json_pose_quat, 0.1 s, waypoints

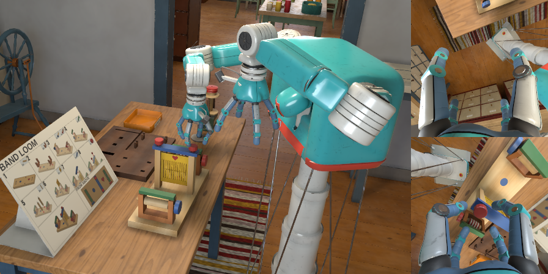R 403 -60 231, 0 0 -100, 81 -59 0, 60, tips 0 -37 123, 37 0 123, 0 36 123, -36 0 123. L 348 269 433, 0 0 -100, 0 -100 0, 126, tips 0 73 123, 73 0 123, 0 -73 123, -73 0 123. Base. Camera 695 1226 915, -22 -86 -46, -97 22 6
{"right": {"position": [0.403, -0.060, 0.231], "rotation": [0.000, -0.892, -0.453, 0.001], "gripper": 0.060, "thumb": [0.000, -0.037, 0.123], "index": [0.037, 0.000, 0.123], "middle": [0.000, 0.036, 0.123], "ring": [-0.036, 0.000, 0.123]}, "left": {"position": [0.348, 0.269, 0.433], "rotation": [0.001, 1.000, 0.000, 0.001], "gripper": 0.126, "thumb": [0.000, 0.073, 0.123], "index": [0.073, 0.000, 0.123], "middle": [0.000, -0.073, 0.123], "ring": [-0.073, 0.000, 0.123]}, "base": [0.000, 0.000, 0.000]}

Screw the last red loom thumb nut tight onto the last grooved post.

{"right": {"position": [0.339, -0.115, 0.284], "rotation": [0.000, -0.892, -0.452, 0.001], "gripper": 0.059, "ring": [-0.037, 0.000, 0.123]}, "left": {"rotation": [0.000, 1.000, 0.000, 0.000]}}
